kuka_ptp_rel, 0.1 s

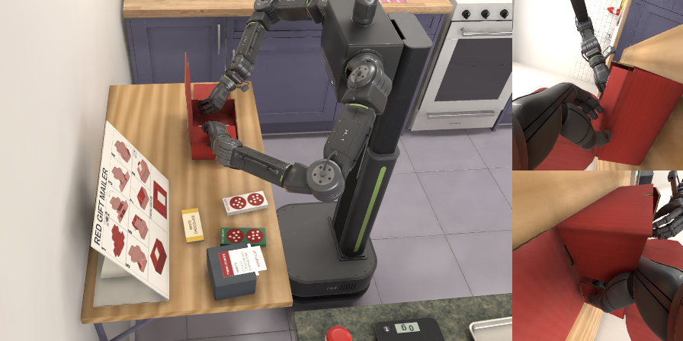R joints 57 50 -91 114 9 -37 -1, 517 -110 26, 73 -17 -66, 15 98 -8, 0, tips 11 31 104, 17 41 104, 3 41 105, -11 42 102, -23 40 92. L joints 45 53 -61 98 125 -40 -103, 508 109 91, 44 -47 -77, 23 88 -41, 28, tips 12 -19 104, 18 -62 106, 3 -58 106, -10 -59 102, -23 -61 92. Torso joints 818. Base. Camera 564 1305 1200, -12 -68 -72, -99 12 5

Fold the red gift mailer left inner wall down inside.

L: PTP_REL {A1 3.85, A2 0.22, A3 -5.02, A4 2.09, A5 -9.98, A6 2.07, A7 10.93}
L: GRIP(27.2)
